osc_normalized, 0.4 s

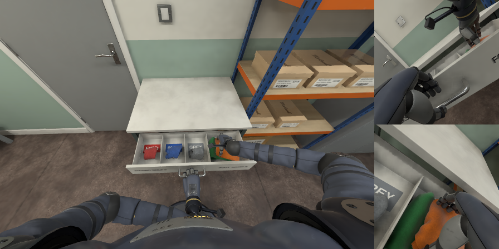R 480 -243 726, 2 0 -100, 99 -14 2, 94, tips 15 -6 124, 21 102 124, 4 104 124, -12 100 122, -27 99 105. L 302 -58 753, 50 -2 -87, -86 5 -50, 27, tips 15 -26 124, 21 -67 125, 4 -68 125, -12 -68 122, -27 -70 109. Base. Head -5 52. Camera 125 -7 1430, 61 -5 -79, -9 -100 0

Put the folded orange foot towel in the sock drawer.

[0.000, 0.000, 0.000, 0.000, 0.000, 0.000, -0.86, 0.000, 0.000, 0.000, -0.006, -0.014, 0.002, -0.004, -0.029, 0.008, 0.000, 0.000, 0.000, 0.000, 0.000, 0.000, 0.000, 0.000, 0.000, 0.000, 0.000, 0.000, 0.45, 0.000, 0.000, 0.000, 0.000, 0.000, 0.000, 0.000, 0.000, 0.000, 0.000, 0.000, 0.000, 0.000, 0.000, 0.000, 0.000, 0.000, 0.000, 0.000, 0.000]
